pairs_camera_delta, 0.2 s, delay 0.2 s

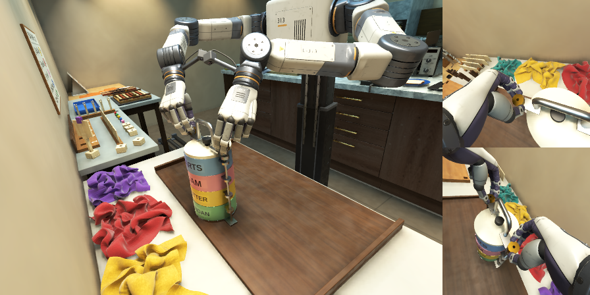R -88 -57 681, 37 86 35, -22 45 -87, 19, tips 14 30 124, 24 64 125, 6 63 125, -10 43 55, -22 42 51. L 6 -7 553, -16 86 49, 25 -45 86, 19, tips 15 -29 124, 24 -63 126, 7 -64 125, -10 -43 56, -22 -42 51. Base. Camera 488, -10 -90 -43

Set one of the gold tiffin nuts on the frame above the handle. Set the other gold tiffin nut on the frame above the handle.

R: position x=+2 y=+1 z=+1 rotation rx=+3.2 ry=+23.7 rz=+11.8 grip=-15 thumb thumb_x=+2 thumb_y=+15 thumb_z=-4 index index_x=-2 index_y=-10 index_z=-3 middle middle_x=+0 middle_y=-4 middle_z=-1 ring ring_x=+0 ring_y=+0 ring_z=+0 little little_x=+1 little_y=-1 little_z=+1 | L: position x=+1 y=+1 z=-1 rotation rx=+3.3 ry=+28.4 rz=+14.1 grip=-15 thumb thumb_x=+1 thumb_y=-14 thumb_z=-4 index index_x=-2 index_y=+8 index_z=-2 middle middle_x=+0 middle_y=+8 middle_z=-3 ring ring_x=+0 ring_y=+1 ring_z=+0 little little_x=+0 little_y=+0 little_z=+0 | base forward=+0 left=+0 turn_left=+0.0
